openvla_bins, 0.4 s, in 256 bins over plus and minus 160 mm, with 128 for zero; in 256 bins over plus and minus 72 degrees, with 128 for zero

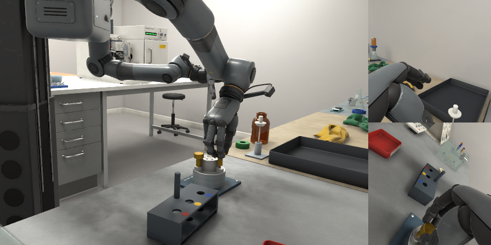R 96 72 794, -3 98 21, -60 15 -78, 18, tips 16 30 123, 25 63 124, 6 65 125, -14 42 57. L 158 -114 1131, 43 77 -47, -90 35 -25, 96, tips 17 13 122, 29 -106 123, 6 -107 125, -18 -107 121. Base. Camera 337, 4 -98 -21

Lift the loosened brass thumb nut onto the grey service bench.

129 110 124 128 128 128 8 129 132 126 128 126 127 128 126 127 128 128 129 128 128 128 128 128 128 255 128 128 128 128 128 128 128 128 128 128 128 128 128 128 128
